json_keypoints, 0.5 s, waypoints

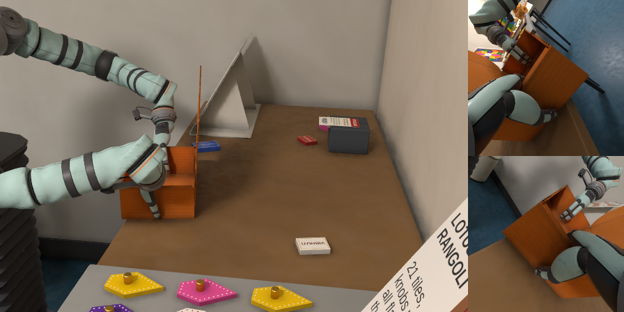R 587 -101 18, 13 9 -99, -18 98 7, 11, tips 13 33 104, 17 57 104, 4 57 104. L 542 134 18, 15 -4 -99, -19 98 -7, 14, tips 13 -35 104, 17 -60 105, 4 -62 105. Base. Camera 877 -1057 556, -12 92 -38, 99 14 2
{"right": {"points": [571.8, -111.6, 136.2, 589.7, -116.0, 16.7, 584.1, -85.7, 18.7], "thumb": [12.6, 33.4, 103.9], "index": [17.3, 56.7, 104.2], "middle": [3.7, 57.2, 104.5]}, "left": {"points": [523.9, 138.9, 136.5, 538.8, 150.7, 16.9, 545.1, 117.5, 19.2], "thumb": [12.7, -34.9, 103.9], "index": [17.4, -60.4, 104.5], "middle": [3.6, -62.4, 104.9]}, "base": [0.0, 0.0, 0.000]}

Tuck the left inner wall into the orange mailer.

{"right": {"points": [579.9, -117.2, 134.7, 600.4, -120.6, 15.6, 596.0, -91.4, 17.7], "thumb": [13.6, 35.8, 102.8], "index": [17.3, 57.8, 105.3], "middle": [3.7, 58.2, 104.5]}, "left": {"points": [541.3, 135.2, 135.3, 559.7, 144.9, 16.1, 564.4, 114.1, 18.4], "thumb": [13.5, -38.5, 103.0], "index": [17.3, -60.2, 104.4], "middle": [3.7, -61.9, 104.9]}, "base": [0.2, 0.0, 0.000]}
